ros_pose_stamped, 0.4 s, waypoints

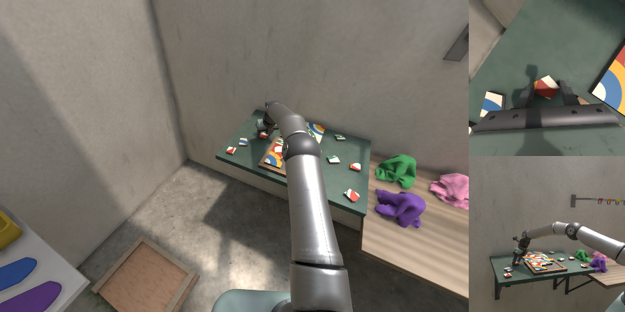R 847 36 27, 40 9 -91, 23 -97 0, 52. Camera 14 154 665, 72 4 -70, 5 -100 0
pose: {position: {x: 0.8473, y: 0.0364, z: 0.0265}, orientation: {x: -0.972, y: -0.113, z: -0.206, w: 0.022}}
gripper: {position: 0.0521}

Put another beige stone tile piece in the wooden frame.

pose: {position: {x: 0.8335, y: 0.0293, z: 0.0552}, orientation: {x: -0.970, y: -0.124, z: -0.206, w: 0.024}}
gripper: {position: 0.0462}
